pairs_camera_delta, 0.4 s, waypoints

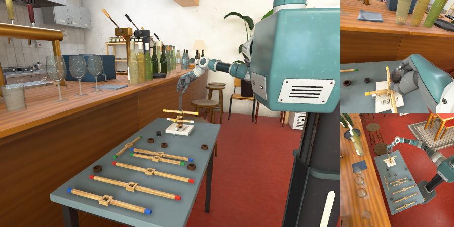R 68 -140 1298, -34 94 0, -65 -23 72, 19, tips 16 24 124, 15 70 125, 7 45 64, -10 42 57, -22 41 52. Base. Camera 1215, 1 -96 -28

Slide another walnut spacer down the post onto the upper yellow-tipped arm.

position x=-1 y=+76 z=+23 rotation rx=+0.1 ry=+0.1 rz=+0.1 grip=-15 thumb thumb_x=+0 thumb_y=+7 thumb_z=-1 index index_x=+1 index_y=-6 index_z=-1 middle middle_x=+0 middle_y=+0 middle_z=+0 ring ring_x=+0 ring_y=+0 ring_z=+0 little little_x=+0 little_y=+0 little_z=+0 | base forward=+0 left=+0 turn_left=+0.0
